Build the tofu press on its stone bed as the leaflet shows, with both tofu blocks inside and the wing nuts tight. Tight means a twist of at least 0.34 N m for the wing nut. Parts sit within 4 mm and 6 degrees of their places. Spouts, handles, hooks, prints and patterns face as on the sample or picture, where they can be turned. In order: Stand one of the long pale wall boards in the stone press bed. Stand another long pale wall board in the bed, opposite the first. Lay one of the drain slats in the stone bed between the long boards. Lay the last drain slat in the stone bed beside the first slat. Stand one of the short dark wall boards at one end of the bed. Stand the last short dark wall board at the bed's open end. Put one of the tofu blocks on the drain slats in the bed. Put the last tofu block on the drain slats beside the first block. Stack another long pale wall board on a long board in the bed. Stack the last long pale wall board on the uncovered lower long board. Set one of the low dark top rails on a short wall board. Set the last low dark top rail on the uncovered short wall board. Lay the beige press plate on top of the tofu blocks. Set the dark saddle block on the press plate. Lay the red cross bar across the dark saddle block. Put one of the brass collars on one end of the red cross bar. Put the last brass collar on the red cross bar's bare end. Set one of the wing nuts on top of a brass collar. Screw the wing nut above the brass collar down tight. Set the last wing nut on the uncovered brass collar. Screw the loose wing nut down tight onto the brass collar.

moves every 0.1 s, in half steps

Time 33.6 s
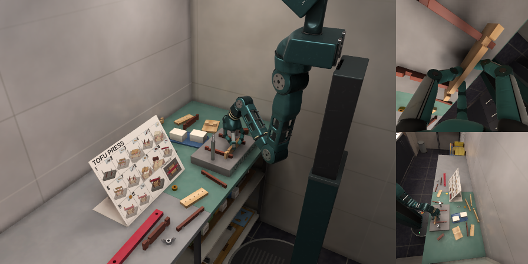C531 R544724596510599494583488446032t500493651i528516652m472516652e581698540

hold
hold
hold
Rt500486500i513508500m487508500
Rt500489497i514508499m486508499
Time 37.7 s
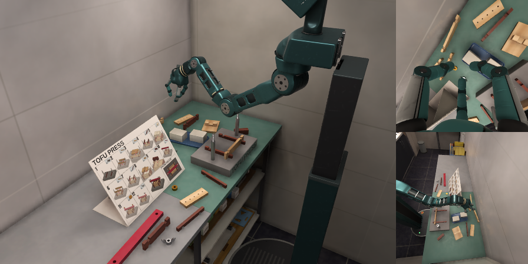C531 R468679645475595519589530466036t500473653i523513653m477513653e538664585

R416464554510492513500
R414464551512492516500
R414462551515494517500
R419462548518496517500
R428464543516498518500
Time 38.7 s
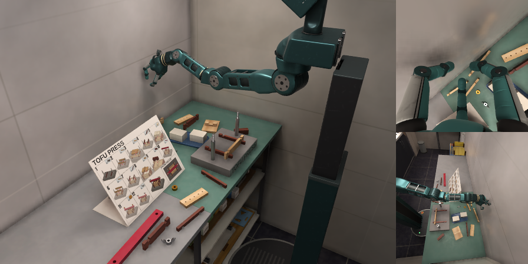C531 R439665663457584533582552477036t500473653i523513653m477513653e525635593

hold
R503502501
R501508502e500510500
R500518500e500518500
R500528500e500528500
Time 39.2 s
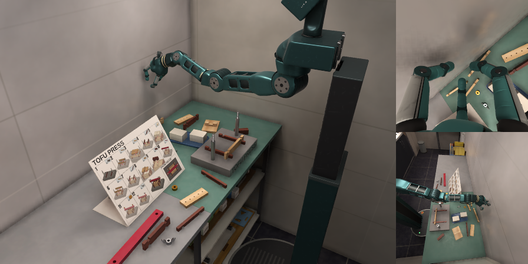C531 R439667663457584533582552477036t500473653i523513653m477513653e525637593

R500536500e500536500
R500546500e500544500
R500552500e500548500
R500556500e502550499
R500552500e500548500
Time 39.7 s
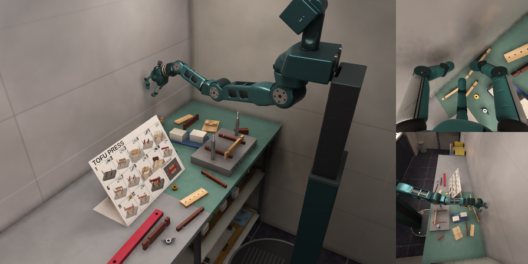C531 R439681663457584533582552477036t500473653i523513653m477513653e525649593

R500546500e500546500
R500542500e500544500
R500542500e500544500
R500544500e500544500
R500544500e500544500
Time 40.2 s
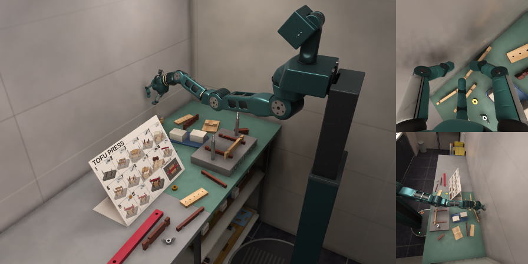C531 R439693663457584533582552477036t500473653i523513653m477513653e525661593

R500544500e500544500
R500542500e500544500
R500542500e500544500
R500542500e500544500
R500548500e500546500
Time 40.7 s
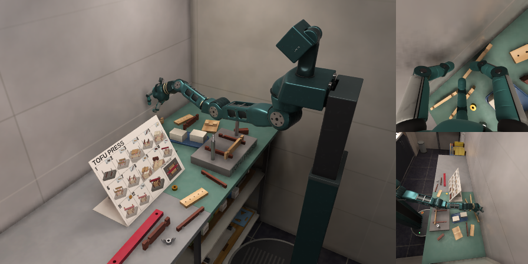C531 R439705663457584533582552477036t500473653i523513653m477513653e525673593

R500546500e500546500
R500546500e500546500
R500544500e500546500
R500546500e500546500
R500546500e500546500
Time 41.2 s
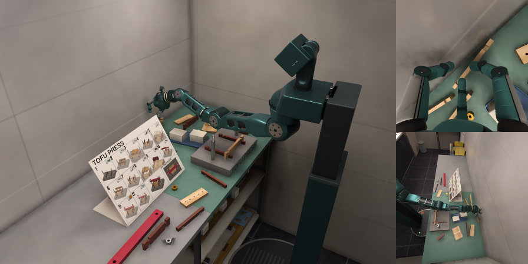C531 R439717663457584533582552477036t500473653i523513653m477513653e525685593

R500546500e500546500
R500542500e500546500
R500536500e500544500
R500526500e500536500
R500518500
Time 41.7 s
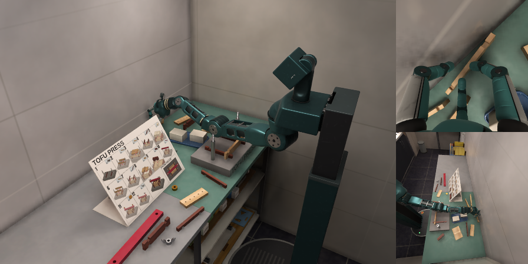C531 R439727663457584533582552477036t500473653i523513653m477513653e525696593

hold
hold
hold
hold
R504516500
R507532500
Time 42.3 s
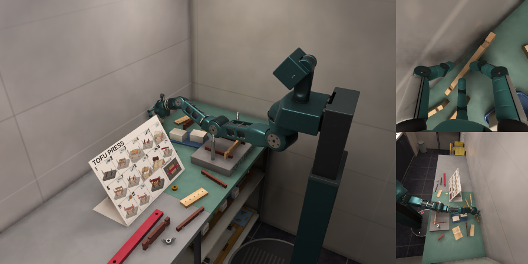C531 R440728663457584533582552477036t500473653i523513653m477513653e525698593

R506542501
R501542502
R503538501
R500526500
R500512500
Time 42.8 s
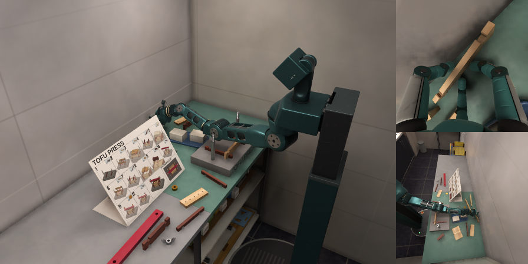C531 R441738663457584533582552477036t500473653i523513653m478513653e526701593

hold
hold
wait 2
Rt500511500i491495500m500500501
R500502500t500513500m510494501
Rt500510500m509495501
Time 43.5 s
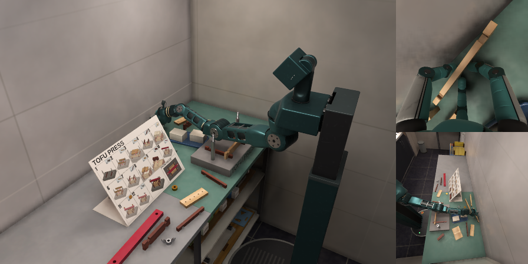C531 R441738663457584533582552477024t500482653i518510653m480511653e526701593

Rt500507499i494496499m508496500
Rt500509498i492495498
Rt500511496i490494495m505497499
Rt500512495i488493494
Rt500514493i487492492
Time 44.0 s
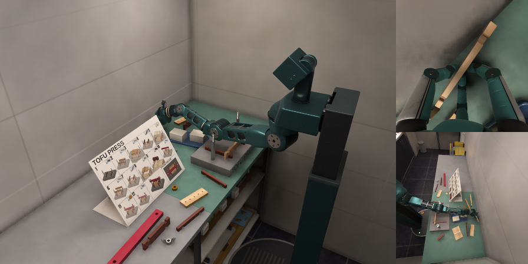C531 R441738663457584533582552477018t500484654i516509654m485509655e526701593

Rt500515492
hold
hold
hold
R500500500
R500492500e501498497
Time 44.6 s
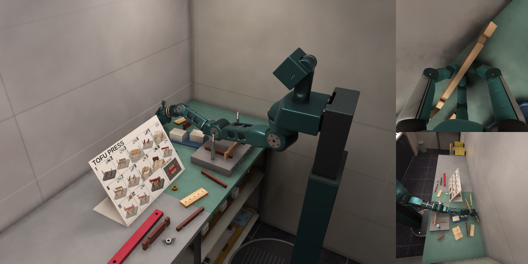C531 R441738663457584533582552477017t500485653i515509653m485509655e526701593

R500480500e501484497
R500466500e499468498
R500454500t500501499i498499499e499460498
R500446500i497498498e499460498
R500450500t500503499i496498498e500464500
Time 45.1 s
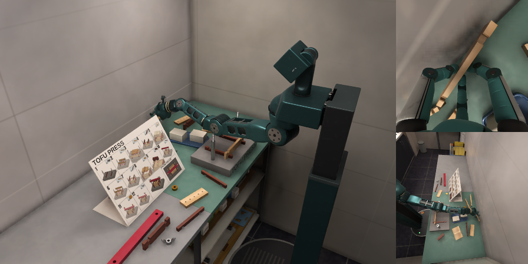C531 R441729663457584533582552477018t500483653i515509653m485509655e526693593

R500464500t500506498i494497497e500466500
R500468500t500509497i493496497e501466497
R500466500t500511495i492496496e501466497
R500466500e501466497
R500468500e501466497
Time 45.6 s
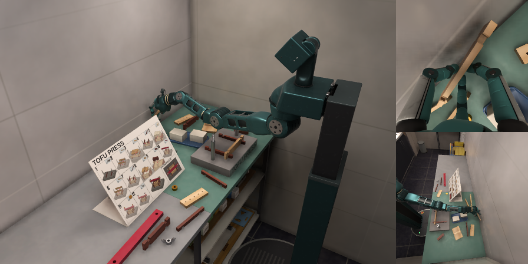C531 R441719663457584533582552477017t500484653i515508653m485509655e526684593

R500464500t500502499i499499500e500466500
R500466500t500504499e502468499
R500468500t500506498i498499499e501468497
R500468500t500508497i496498498e501468497
R500468500t500510495i495497497e501468497
